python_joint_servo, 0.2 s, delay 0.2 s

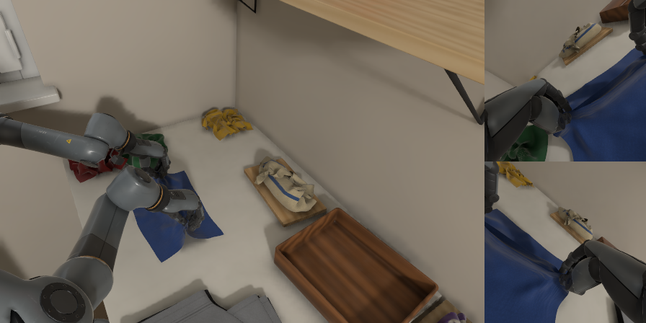R joints 39 26 -84 90 1 -62 89, 502 36 63, 4 1 -100, 99 14 4, 0, tips 17 43 121, 24 57 124, 6 56 124, -13 53 121. L joints -12 31 -29 107 -9 -52 51, 470 241 63, 4 0 -100, -99 -14 -4, 0, tips 17 -43 121, 24 -57 124, 6 -57 123, -13 -55 121. Torso joints 796. Camera 405 -538 740, 31 70 -64, 92 -38 3
right.servo_j([0.681, 0.461, -1.472, 1.567, 0.012, -1.083, 1.552])
right.gripper.move(0.000)
right.move_thumb(0.017, 0.043, 0.121)
right.move_index(0.024, 0.057, 0.124)
right.move_middle(0.006, 0.056, 0.124)
right.move_ring(-0.013, 0.053, 0.121)
left.servo_j([-0.202, 0.535, -0.513, 1.861, -0.156, -0.914, 0.891])
left.gripper.move(0.000)
left.move_thumb(0.017, -0.043, 0.121)
left.move_index(0.024, -0.057, 0.124)
left.move_middle(0.006, -0.057, 0.123)
left.move_ring(-0.013, -0.055, 0.121)
torso.move(0.796)

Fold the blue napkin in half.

right.servo_j([0.713, 0.504, -1.427, 1.682, 0.074, -1.162, 1.500])
right.move_thumb(0.019, 0.058, 0.115)
right.move_index(0.023, 0.046, 0.120)
right.move_middle(0.006, 0.052, 0.122)
right.move_ring(-0.013, 0.052, 0.121)
left.servo_j([-0.191, 0.566, -0.487, 1.975, -0.094, -1.020, 0.855])
left.move_thumb(0.019, -0.054, 0.116)
left.move_index(0.023, -0.048, 0.121)
left.move_middle(0.006, -0.055, 0.122)
left.move_ring(-0.013, -0.054, 0.121)
